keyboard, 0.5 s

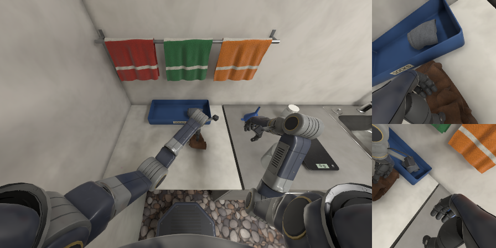R 304 495 326, 0 100 0, -14 0 99, 43, tips 15 18 124, 21 75 125, 4 76 125, -13 76 122, -28 78 109. L 61 669 423, 8 96 -28, 27 -30 -92, 45, tips 15 -17 125, 21 -76 125, 4 -77 125, -13 -77 122, -28 -79 109. Base. Head 0 52. Camera 984, 0 79 62, 100 0 0

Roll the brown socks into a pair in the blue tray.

R> x1 L> a4 r1 w13 i9 j3 x1
